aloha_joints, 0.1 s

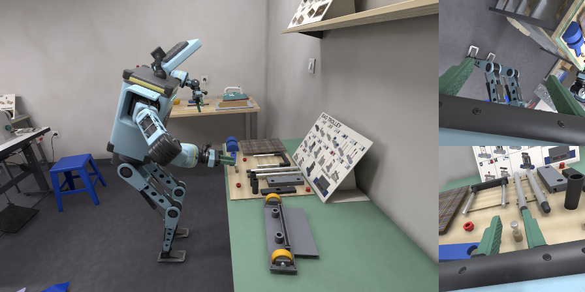R joints 89 64 -117 131 -38 -77 -65, 467 -276 859, 97 1 -23, 1 -100 -1, 32. L joints 70 122 -70 117 -37 58 -4, 276 481 958, 20 -55 -81, 29 -76 58, 110. Torso joints 419. Base. Camera 419 -1308 1403, -1 91 -40, 100 -2 -7
[1.216, 2.123, -1.227, 2.045, -0.645, 1.010, -0.071, 1.00, 1.551, 1.111, -2.040, 2.291, -0.666, -1.340, -1.140, 0.29, 0.419, 0.000, 0.000, 0.000]

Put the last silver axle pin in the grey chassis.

[1.216, 2.122, -1.226, 2.044, -0.645, 1.010, -0.070, 1.00, 1.541, 1.090, -2.035, 2.261, -0.658, -1.343, -1.135, 0.29, 0.419, 0.000, 0.000, 0.000]
